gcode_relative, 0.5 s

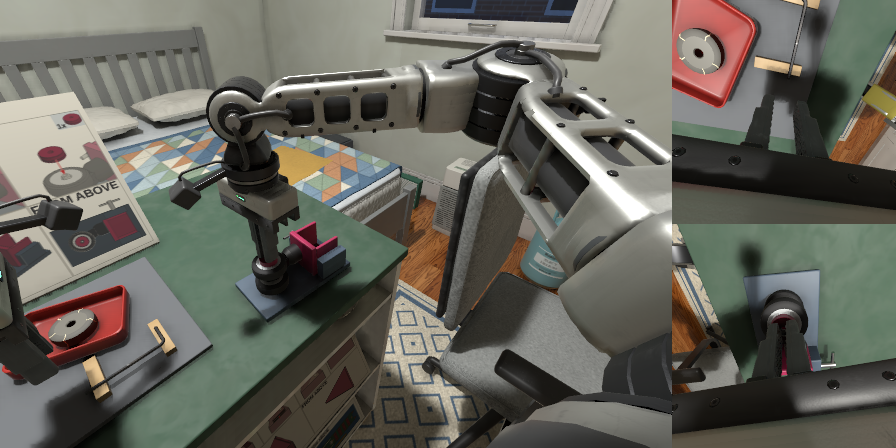R 455 -146 910, 0 0 -100, 95 30 0, 7. L 417 120 920, 0 0 -100, -98 -20 0, 22. Base. Camera 113 -48 1217, 67 -44 -60, -55 -84 0

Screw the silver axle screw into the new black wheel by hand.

T1 G91 G1 X0.0 Y-0.4 Z-0.5 A-0.1 B-0.3 C-29.6 S21.9
